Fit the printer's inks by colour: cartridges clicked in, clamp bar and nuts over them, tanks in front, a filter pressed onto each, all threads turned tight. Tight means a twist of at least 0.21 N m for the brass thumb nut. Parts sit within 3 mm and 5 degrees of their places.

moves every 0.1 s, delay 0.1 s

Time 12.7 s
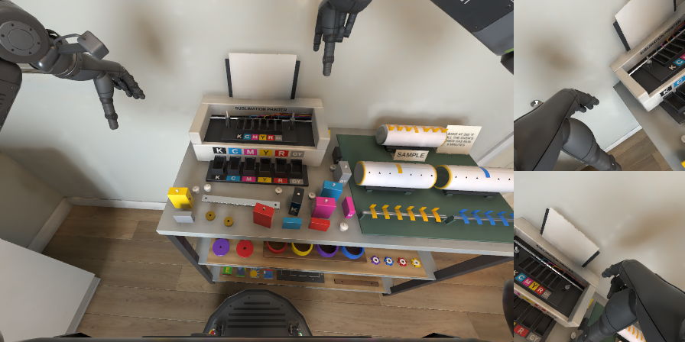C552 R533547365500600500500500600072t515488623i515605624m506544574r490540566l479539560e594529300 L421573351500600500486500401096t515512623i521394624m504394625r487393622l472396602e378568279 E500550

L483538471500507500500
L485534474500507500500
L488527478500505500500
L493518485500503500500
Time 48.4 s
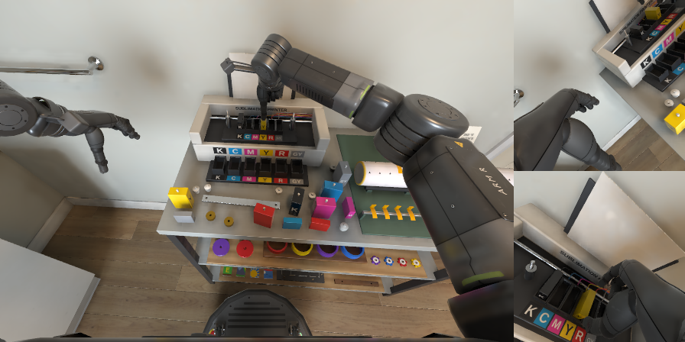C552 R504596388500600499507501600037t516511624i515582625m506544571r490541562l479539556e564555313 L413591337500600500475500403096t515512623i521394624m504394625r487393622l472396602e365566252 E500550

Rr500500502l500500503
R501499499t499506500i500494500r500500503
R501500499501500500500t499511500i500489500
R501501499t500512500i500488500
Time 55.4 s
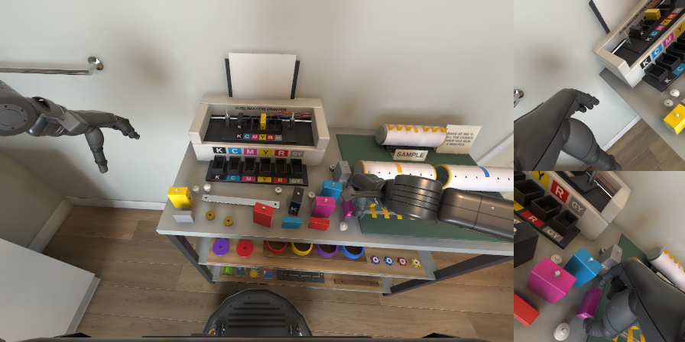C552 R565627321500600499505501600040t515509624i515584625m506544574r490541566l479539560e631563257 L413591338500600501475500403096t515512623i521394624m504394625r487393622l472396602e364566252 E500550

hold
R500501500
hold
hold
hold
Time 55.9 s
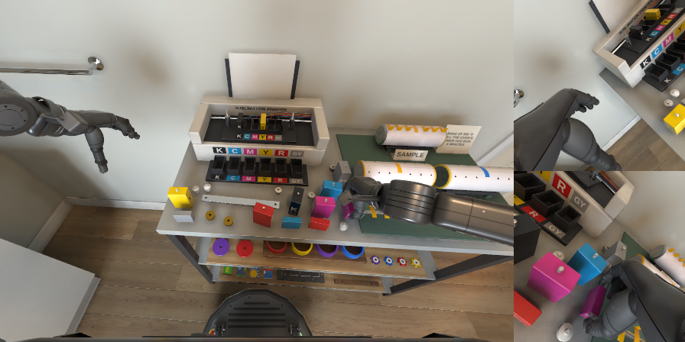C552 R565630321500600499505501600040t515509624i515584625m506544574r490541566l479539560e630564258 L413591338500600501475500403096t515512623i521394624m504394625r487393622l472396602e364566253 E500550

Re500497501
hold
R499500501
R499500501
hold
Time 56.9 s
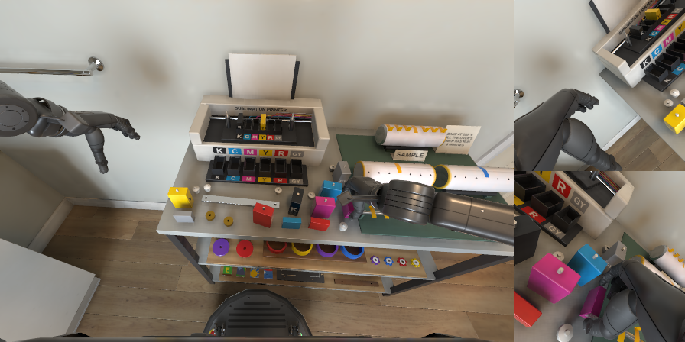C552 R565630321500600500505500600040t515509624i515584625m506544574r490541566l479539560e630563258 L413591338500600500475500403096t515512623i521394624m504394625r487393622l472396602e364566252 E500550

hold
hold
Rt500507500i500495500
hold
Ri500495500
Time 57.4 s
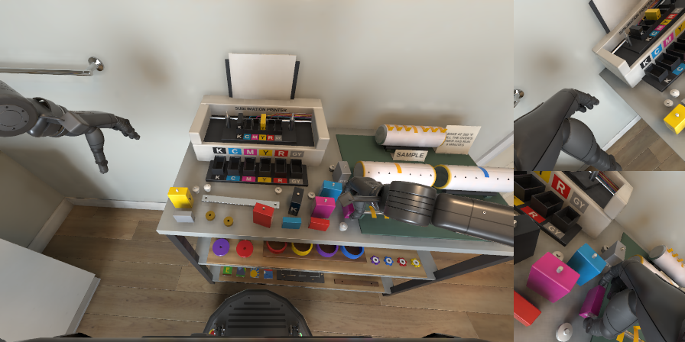C552 R565630321500600500505500600036t515512624i515582625m506544574r490541566l479539560e630563257 L413591338500600500475500403096t515512623i521394624m504394625r487393622l472396602e364566252 E500550

Rt500504500i500495500
Rt500503500i500495500
Rt500499500i500499500
Rt501506499i501494499m500500499r500500499l500500499
Rt501513498i502487498m500500497r500500497l500500497
Rt501518497i502484497l501500497
Rm500500497r500500497
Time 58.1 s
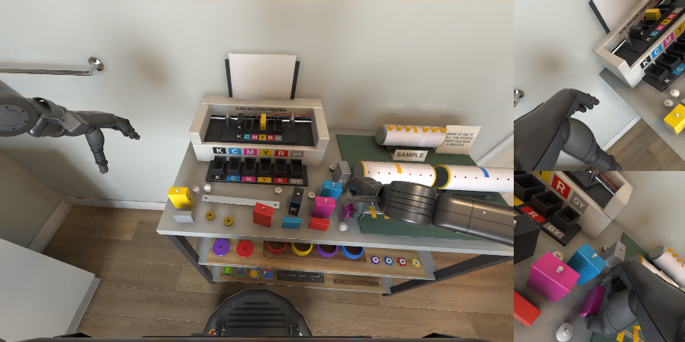C552 R565630321500600500505500600029t515516624i515577625m506544573r490541565l479539559e630563257 L413591338500600500475500403096t515512623i521394624m504394625r487393622l472396602e364566252 E500550

R500493500t501518497i502482497m500500497r500500497l501501498
R500482500m500500497l500500498
R501467502m500500497r500500497l500500498
R501454504i501483497m500500497r500500497l500500498
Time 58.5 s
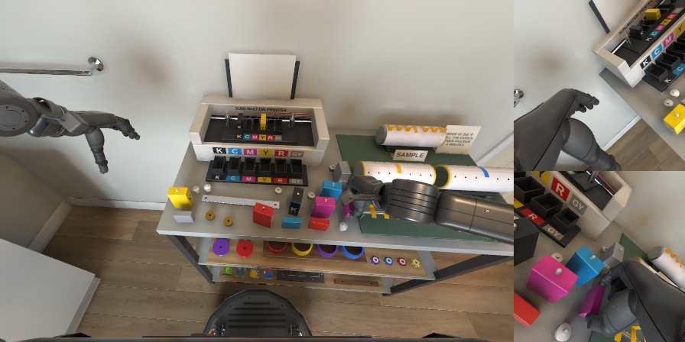C552 R565627321500600500505500600028t515517624i516576625m506544569r490541561l479540555e631562257 L413591338500600500475500403096t515512623i521394624m504394625r487393622l472396602e364566252 E500550

R497447510
R490446517m500500497r500501497l500501498
R479457526e485492538
R467471535e477496552
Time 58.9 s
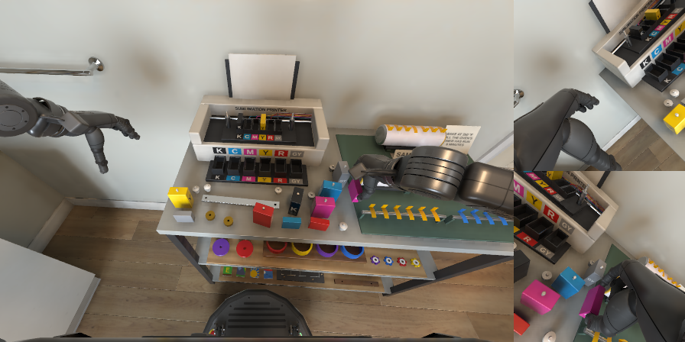C551 R564609325500600500505500600029t515517624i515576625m507544566r490541558l479540553e630558259 L413591338500600501475501403096t515512623i521394624m504394625r487393622l472396602e364566253 E500550

R458483540m500501498r499501499l500501499
R455488541
R454489541500501500500
R456489540
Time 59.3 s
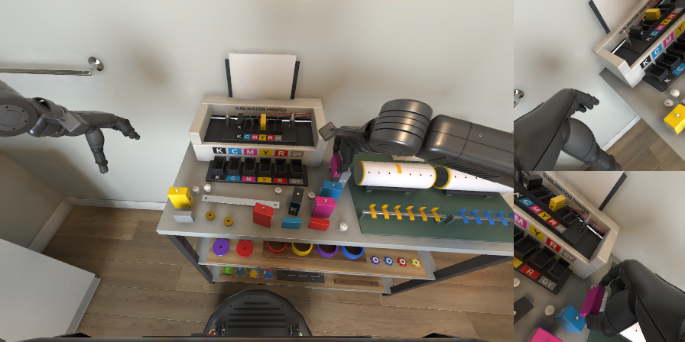C552 R549600339500600500505500600029t515517624i515576625m507545563r490542557l478541552e619557280 L413591338500600500475500403096t515512623i521394624m504394625r487393622l472396602e364566252 E500550

R456488540
R457488540e454494538
R457488541e453492534
R458489542e451493530
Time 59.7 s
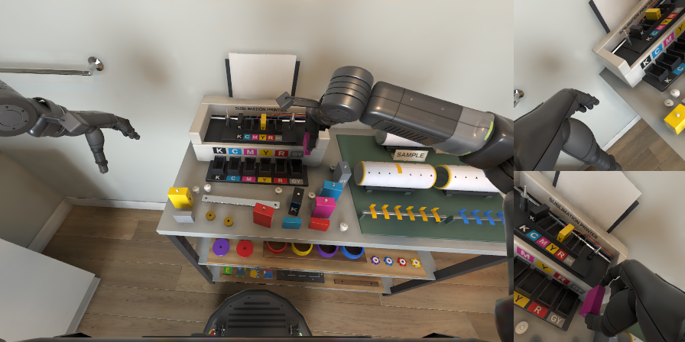C552 R532596355501600499506501600029t515517624i515576625m507545563r490542556l478542552e602557298 L413591338500600500475500403096t515512623i521394624m504394625r487393622l472396602e364566252 E500550

R459489542e450493526
R459488542e447492523
R459488542e444491520
R459488542e441490516
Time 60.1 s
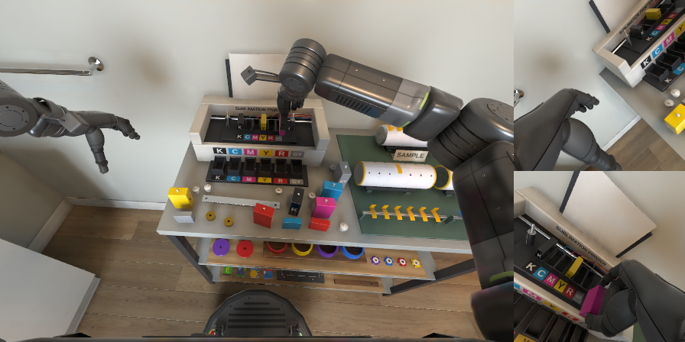C552 R515592372501600499506501600029t515517624i515576625m507545563r490542556l478542552e582553309 L413591338500600500475500403096t515512623i521394624m504394625r487393622l472396602e364566252 E500550

R463497538
R470513531
R481527520501501500500
R493530509
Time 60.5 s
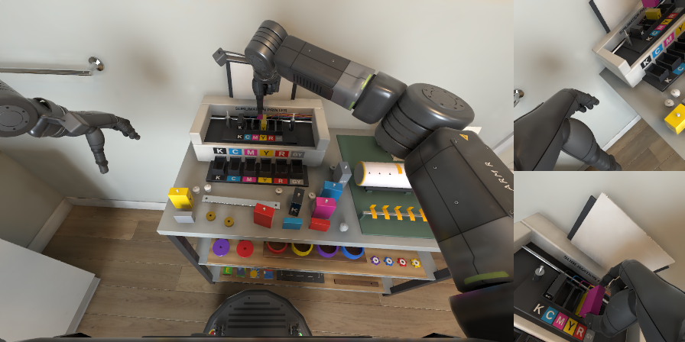C552 R500591387501600499506501600029t515517624i515576625m507545563r490542556l478542552e561552313 L413592337500600500475500403096t515512623i521394624m504394625r487393622l472396602e365566252 E500550

R500522502
R503511499
R502502499501500501500
hold
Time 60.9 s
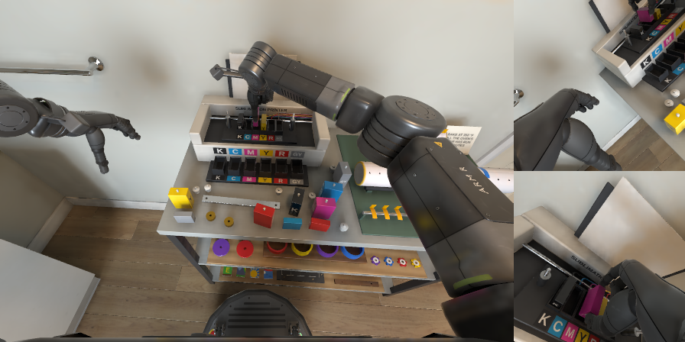C552 R498600389501600499507500600029t515517624i515576625m507545563r490542556l478542552e557556313 L413591337500600500475500403096t515512623i521394624m504394625r487393622l472396602e365566252 E500550

hold
hold
hold
hold
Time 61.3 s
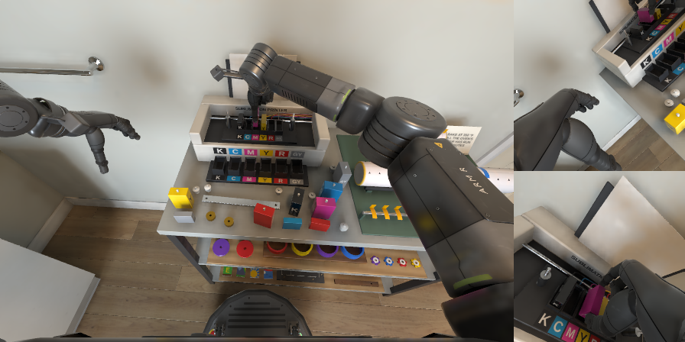C552 R498601389500600500507500600029t515517624i515576625m507545563r490542556l478542552e557557313 L413591337500600500475500403096t515512623i521394624m504394625r487393622l472396602e365566252 E500550

R502498498
hold
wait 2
R501500498
R501501497501500500500
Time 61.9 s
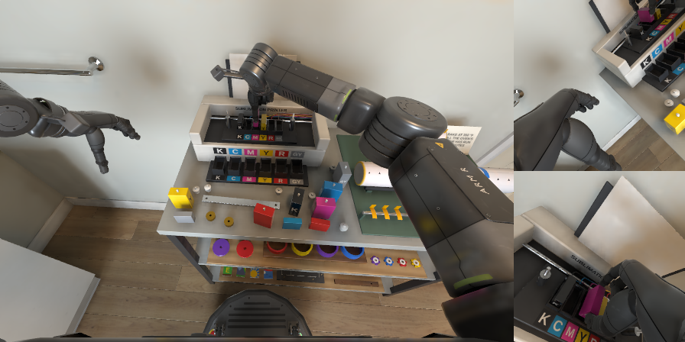C552 R498600389500600500507500600029t515517624i515576625m507545563r490542556l478542552e558557313 L413591337500600500475500403096t515512623i521394624m504394625r487393622l472396602e365566252 E500550

R502503497
R502504498
R502504498
R501504498
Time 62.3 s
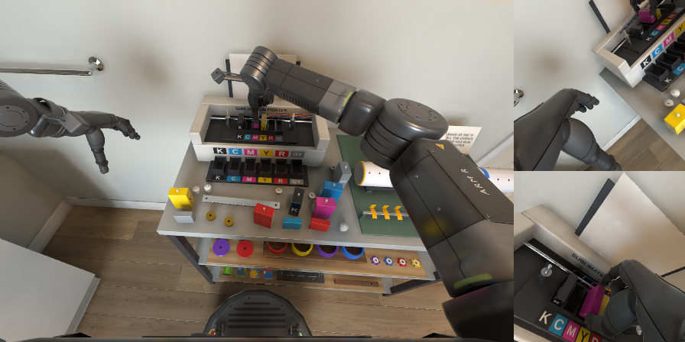C552 R498602389500600501507499600029t515517624i515576625m507545563r490542556l478542552e558557313 L413591337500600500475500403096t515512623i521394624m504394625r487393622l472396602e365566252 E500550

R501504499
R501504499
R501504499
R501506499
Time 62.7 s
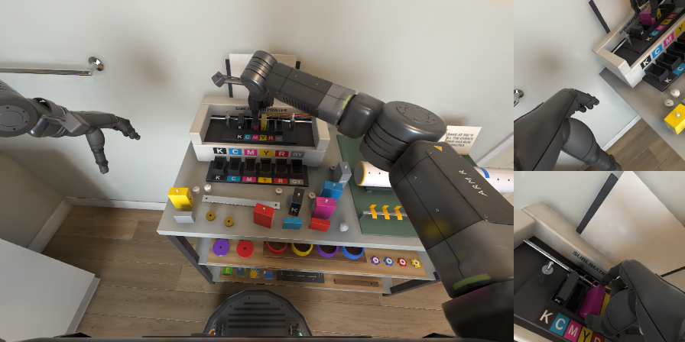C552 R498604389500600501507499600029t515517624i515576625m507545563r490542556l478542552e559559313 L413591337500600500475500403096t515512623i521394624m504394625r487393622l472396602e365567252 E500550

R501507499
R501508499
R502508499
hold
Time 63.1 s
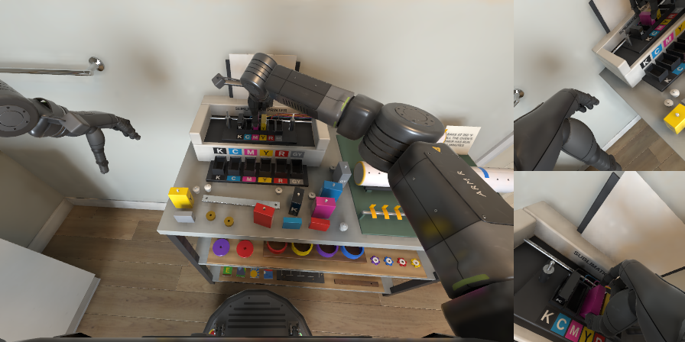C551 R498605389500600501507499600029t515517624i515576625m507545563r490542556l478542552e558559314 L413591338500600500475500403096t515512623i521394624m504394625r487393622l472396602e365567253 E500550

hold
R502503499t501513498i502487498r500501499
R502502499t500504500i500496500r500501500
R502499499t500499500i500501500r500499500
R501496499t500499500i500501500r500499500
R501488499t500498500i500502500
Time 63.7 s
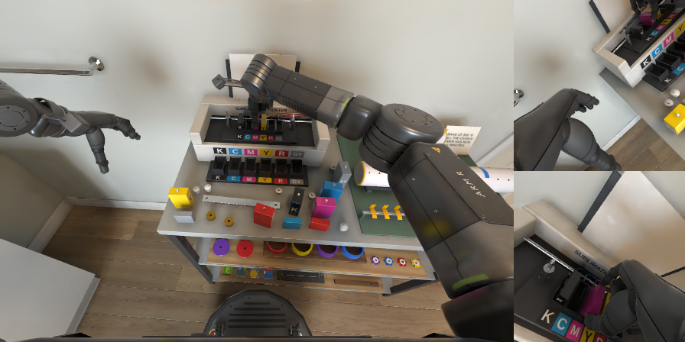C552 R498605389500600501507499600031t515515624i515578625m507545563r490542556l478542552e558559313 L413591338500600500475500403096t515512623i521394624m504394625r487393622l472396602e365567252 E500550

R501480499t500498500i500502500e498488502
R501477499500500500500t500496500i500504500e498485502
R501480498499500500500t500497500i500503500m500500501r500500501l500500501
R500487498t500498500m500499505r500499502
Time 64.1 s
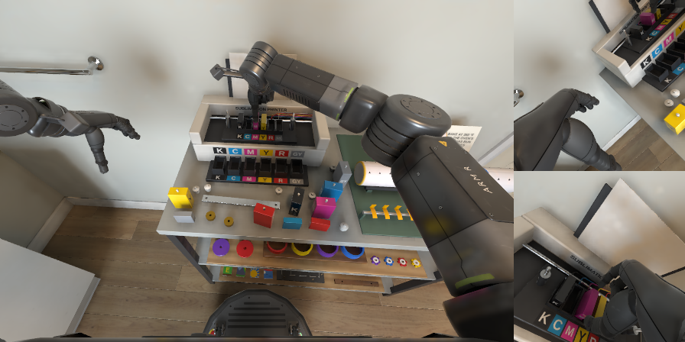C552 R498598389500600501507499600036t515512624i515581625m507545563r490541556l478542552e558556313 L413591337500600500475500403096t515512623i521394624m504394625r487393622l472396602e365566252 E500550

Rm500498507r500499506l501498505
Rm500498508r500499505l500499504
Rm500500506
Rm500501504r500500502l500500502
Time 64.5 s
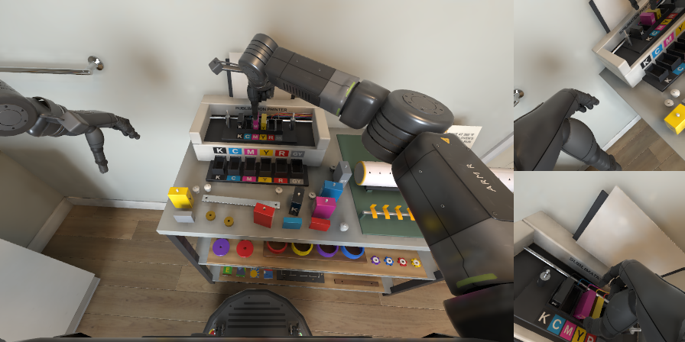C552 R498596388500600500507500600036t515511624i515582625m507543571r490540562l478540556e558554313 L413591337500600500475500403096t515512623i521394624m504394625r487393622l472396602e365566252 E500550

Rt500506500i500494500m500501503r500500504l501499504
R502500499t500512500i500489500
R502501499t500512500i500488500
R501501500t500511500i501488500
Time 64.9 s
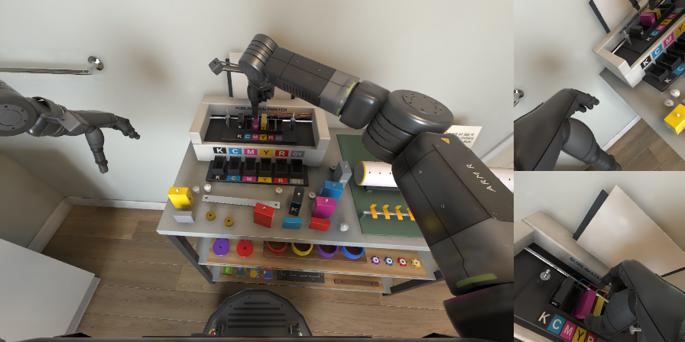C552 R498596388500600500507500600026t515518624i515574625m507544574r490540566l479539560e558554313 L413591337500600500475500403096t515512623i521394624m504394625r487393622l472396602e365566252 E500550

R501501499t500509500i501488500
R501501499t500509500i500494500
R501501499t500505500i500495500
R501501499t501512497i502487496m500500499r500500499l500500499
